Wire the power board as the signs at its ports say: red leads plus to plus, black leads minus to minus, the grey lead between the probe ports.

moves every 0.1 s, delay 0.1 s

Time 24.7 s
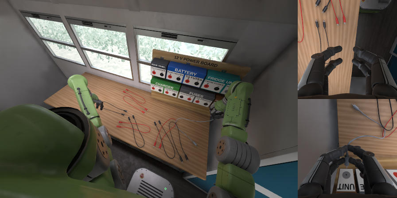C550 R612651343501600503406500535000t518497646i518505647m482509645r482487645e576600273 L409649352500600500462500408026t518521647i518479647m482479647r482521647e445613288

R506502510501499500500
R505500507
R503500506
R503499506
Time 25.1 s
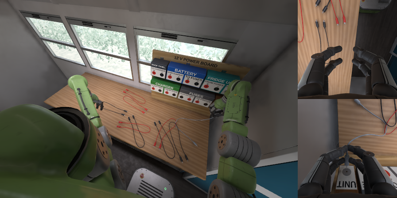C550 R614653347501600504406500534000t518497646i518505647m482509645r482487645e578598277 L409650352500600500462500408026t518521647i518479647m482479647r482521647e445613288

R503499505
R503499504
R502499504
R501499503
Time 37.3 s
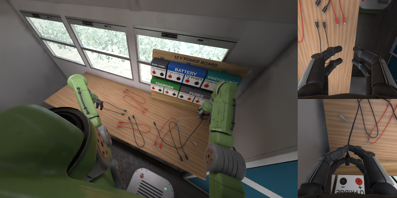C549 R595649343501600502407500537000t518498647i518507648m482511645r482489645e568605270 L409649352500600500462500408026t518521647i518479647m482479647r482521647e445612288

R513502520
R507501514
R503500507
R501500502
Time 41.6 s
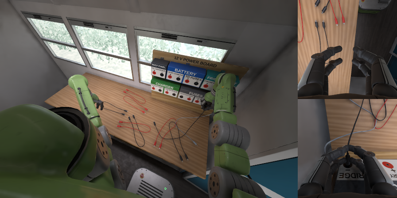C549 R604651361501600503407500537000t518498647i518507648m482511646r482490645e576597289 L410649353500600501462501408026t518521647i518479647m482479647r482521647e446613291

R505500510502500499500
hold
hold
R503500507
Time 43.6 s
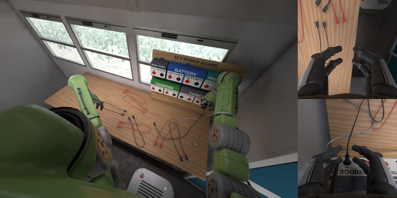C550 R600646353502600504405500531025t518480647i518520647m482522647r482477647e571599277 L409650351500600500462500408026t518521647i518479647m482479647r482521647e445613287

R475499454499467498500
R472506460499463498500
R470510469499462498500
R470512477498461498500
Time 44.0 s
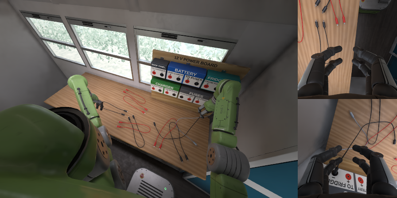C549 R590646337502600506401503485025t518479647i518521647m482521647r482478647e563604261 L409649352500600500462500408026t518521647i518479647m482479647r482521647e445613289

R470513481498462498500
R470514484499462499500
R469514485499463499500
R470514486499463498500
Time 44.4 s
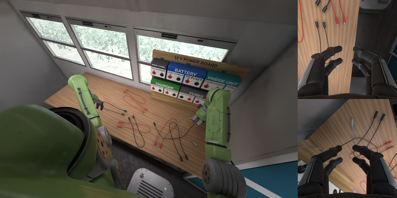C550 R577652329502600506424505435025t518479647i518521647m482521647r482479647e557607252 L409650352500600500462500408026t518521647i518479647m482479647r482521647e445613288

R471514487499463498500
R471514488499462498500
R471513488500463498500
R471514488500463498500
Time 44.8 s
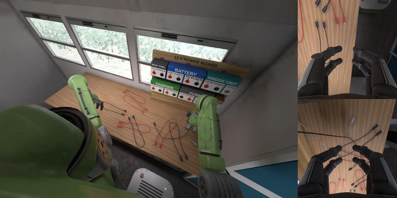C549 R563659324503600506475506403025t518479647i518521647m482521647r482479647e553609245 L409650352500600500462500408026t518521647i518479647m482479647r482521647e445613288

R471514487500463498500
R470514487499463498500
R470515487499463497500
R468516486499463497500
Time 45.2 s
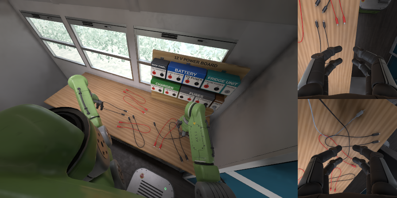C549 R551665320504600507528505404025t518479647i518521647m482521647r482479647e550611239 L409650352500600500462500408026t518521647i518479647m482479647r482521647e445613288

R467517486500463498500
R466520486499463498500
R465523485499463498500
R465527486500466498500
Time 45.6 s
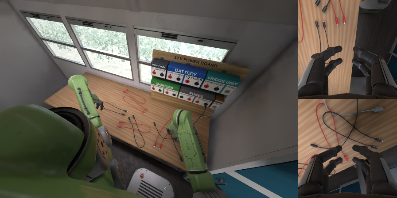C549 R536673314504600507574502432025t518479647i518521647m482521647r482479647e548614234 L409650352500600500462500408026t518521647i518479647m482479647r482521647e445613288

R468531486500471498500
R474529489500482499500
R481525491500492500500
R487518494
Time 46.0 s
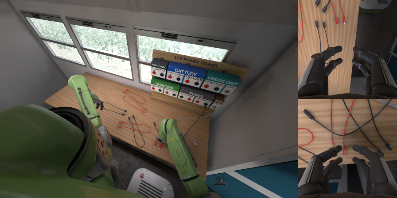C549 R525685310504600508590499456025t518479647i518521647m482521647r482479647e547618232 L409650352500600500462500408026t518521647i518479647m482479647r482521647e445613289

R493511496500499501500
R497505498
R499502498
hold
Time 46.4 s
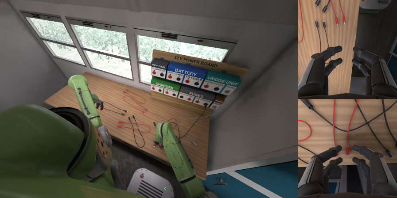C549 R523688309504600508590500457025t518479647i518521647m482521647r482479647e547619232 L409650352500600500462500408026t518521647i518479647m482479647r482521647e445613288

hold
hold
R502506500500502500500
R503513501500504500500
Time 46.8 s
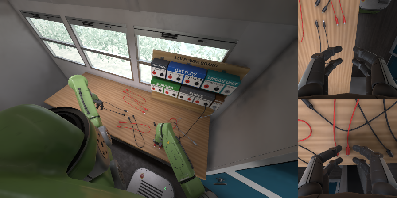C549 R523690309504600507590500456025t518479647i518521647m482521647r482479647e547619232 L409650352500600500462500408026t518521647i518479647m482479647r482521647e445613289

R504517502501505500500
R504516502501504500500
R502516500
R501515499500501500500
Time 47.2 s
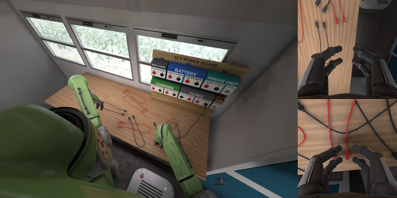C549 R524697310504600508587500452025t518479647i518521647m482521647r482479647e547622233 L409650352500600500462500408026t518521647i518479647m482479647r482521647e445613288

R500513498
R500508500t500503500i500497500m500497500r500503500
R500505499t500505500i500495500m500495500r500505500
Rt500505500i500495500m500495500r500505500
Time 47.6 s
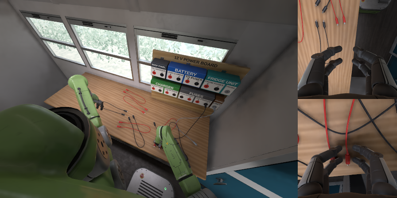C549 R524701310504600507587500451019t518483647i518518647m482518647r482482647e546624234 L409650352500600500462500408026t518521647i518479647m482479647r482521647e445613288

R501501498t500505500i500495500m500495500r500505500
R501501499t500505500i500495500m500495500r500505500
Rt500505500i500495500m500495500r500505500
R500502499t500505500i500494500m500495500r500505500
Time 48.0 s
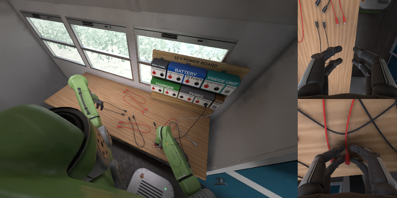C549 R524701310504600507587500451008t518489647i518513647m482514647r482486647e546624234 L409650352500600500462500408026t518521647i518479647m482479647r482521647e445613289

Rt500505500i500494500m500499500r500501500
R500503498t500505500i500494500
R501504498t500505500i500494500
R501505498t500505500i500494500
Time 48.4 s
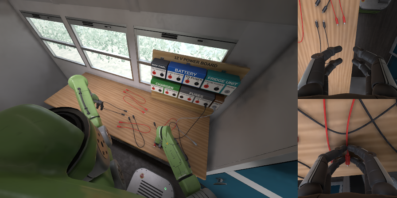C549 R524701310504600507587500451000t518494647i518507648m482514647r482487647e546624234 L409650352500600500462500408026t518521647i518479647m482479647r482521647e445613289

R501506498t500506500i500493499m500499500
R501507498499500501500t500510495i500485493m500487495r500513495
R501508498t500526483i500463474m500464480r500535480
R501508498498500501500t500538469i500449451m500449460r500550460
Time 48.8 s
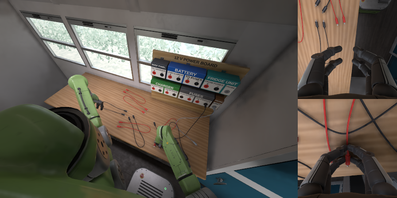C549 R524702311503600506587500451000t518495647i518506648m482513645r482489646e546624235 L409650352500600500462500408026t518521647i518479647m482479647r482521647e445613289

Rt500541465i500447444m500447454r500552453
hold
hold
R503500498
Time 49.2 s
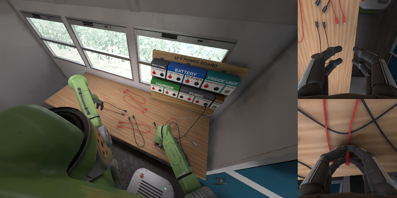C549 R524702311503600506587500451000t518497646i518505647m482511645r482489645e546624236 L409650352500600500462500408026t518521647i518479647m482479647r482521647e445613289

R504491499500501500500
R506476501500506500500
R507462503500513501500
R510455503500524501500
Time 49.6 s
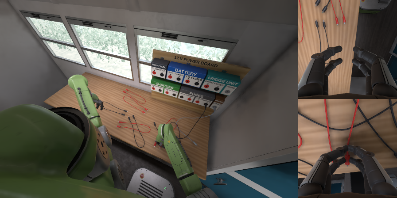C550 R526693311502600505583501444000t518497646i518505648m482511645r482489645e547621234 L409650352500600500462500408026t518521647i518479647m482479647r482521647e445613288

R512455504501533501500e501492502
R515460506501537502500e501499505 Le500500500
R517466509500538502500
R520471511500538502500
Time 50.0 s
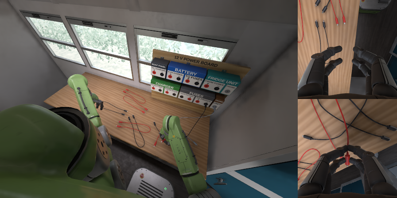C549 R531676314502600505546504411000t518497646i518505648m482511645r482489645e547619236 L409649352500600500462500408026t518521647i518479647m482479647r482521647e445612289

R521475511500537502500
R522479510500537502500
R524482511500537501500
R524485512500538501500
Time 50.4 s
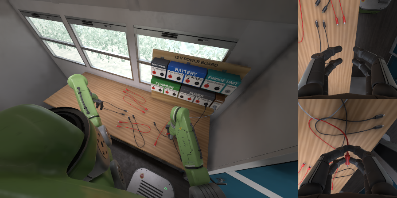C549 R541667319502600504493504400000t518497646i518505648m482511645r482489645e548617241 L409649352500600500462500408026t518521647i518479647m482479647r482521647e445612288

R524486512501538501500
R524487512501537502500
R525487512501537501500
R525487512500537501500
